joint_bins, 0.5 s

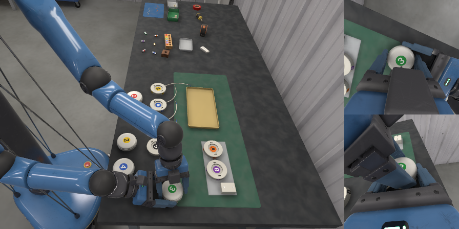R joints -1 -2 99 21 -31 158, 628 -168 20, 91 19 -37, 21 -98 0, 75. L joints -31 46 51 11 -80 -39, 634 -172 36, 16 -32 -93, -94 -35 -4, 74. Torso joints 651. Camera 616 -447 729, -3 65 -76, 99 14 8

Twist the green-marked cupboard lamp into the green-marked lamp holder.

128 128 128 127 129 129 177 130 133 120 134 126 101 173 128
